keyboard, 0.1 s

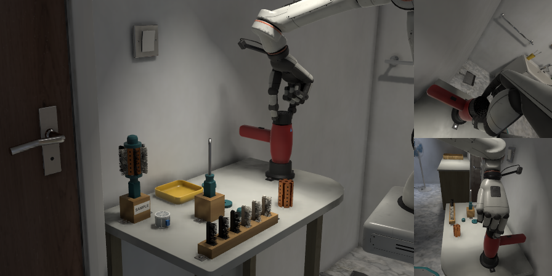R 240 340 1549, -9 99 -11, 74 14 66, 31, tips 22 30 177, 22 102 177, 9 62 91, -14 58 81, -31 58 73. Camera 546, 0 26 97, 100 0 0

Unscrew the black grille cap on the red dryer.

> q12 x15
